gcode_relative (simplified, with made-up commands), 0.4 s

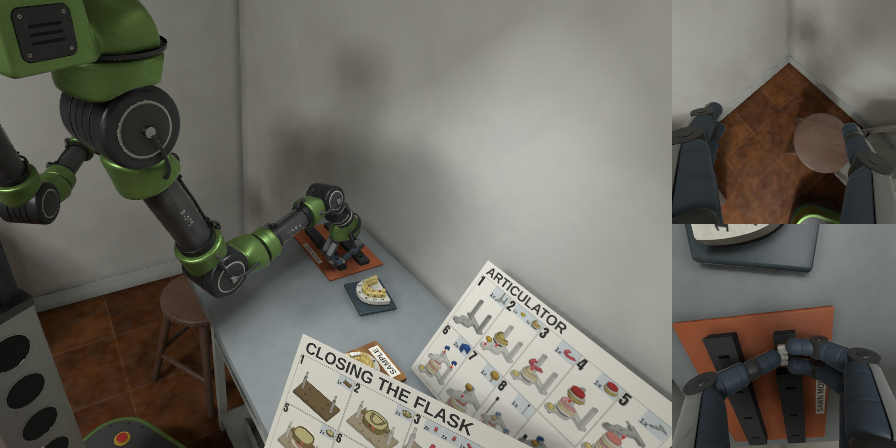R 623 -337 26, 0 0 -100, -85 53 0, 4, tips 0 -11 129, 12 10 130, -12 10 131. L 610 416 53, 57 20 -80, 21 -97 -9, 126, tips 0 75 145, 12 -74 147, -12 -74 147. Base. Camera -331 -768 849, 75 36 -56, 48 -87 9

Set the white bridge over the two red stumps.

T1 G91 G1 X0.7 Y0.5 Z7.2 A0.0 B0.0 C0.0 S0.0
